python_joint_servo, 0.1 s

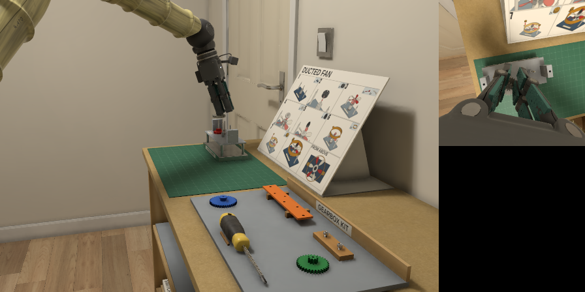R joints 135 -13 -14 69 3 -61 -112, 939 -237 141, 11 -29 -95, -93 -36 0, 15. Torso joints 483. Base. Camera -169 -917 360, 82 52 -25, 53 -85 -1
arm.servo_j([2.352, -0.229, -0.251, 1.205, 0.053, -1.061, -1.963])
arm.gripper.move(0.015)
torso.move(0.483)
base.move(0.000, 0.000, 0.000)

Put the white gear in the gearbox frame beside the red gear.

arm.servo_j([2.342, -0.214, -0.255, 1.193, 0.046, -1.059, -1.970])
arm.gripper.move(0.009)
